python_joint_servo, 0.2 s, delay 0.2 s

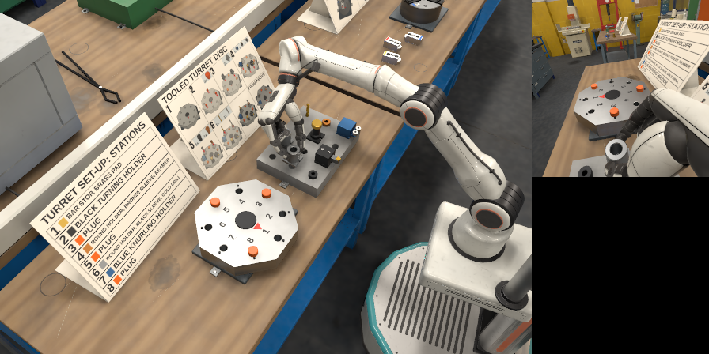R joints 12 45 51 4 129 -99, 653 63 116, -55 35 -75, 54 84 0, 17, tips 21 39 176, 21 93 178, 9 62 90, -14 59 80, -31 59 73. Torso joints 343. Base. Camera 329 1000 1223, 25 -57 -78, -92 -40 -1
arm.servo_j([0.217, 0.788, 0.887, 0.064, 2.249, -1.723])
arm.gripper.move(0.017)
arm.move_thumb(0.021, 0.039, 0.176)
arm.move_index(0.021, 0.093, 0.178)
arm.move_middle(0.009, 0.062, 0.090)
arm.move_ring(-0.014, 0.059, 0.080)
arm.move_little(-0.031, 0.059, 0.073)
torso.move(0.343)
base.move(0.000, 0.000, 0.000)

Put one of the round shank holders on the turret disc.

arm.servo_j([0.211, 0.669, 0.970, 0.202, 2.081, -1.486])
arm.gripper.move(0.002)
arm.move_thumb(0.025, 0.070, 0.166)
arm.move_index(0.027, 0.061, 0.167)
arm.move_middle(0.009, 0.064, 0.088)
arm.move_ring(-0.015, 0.060, 0.080)
arm.move_little(-0.030, 0.059, 0.073)
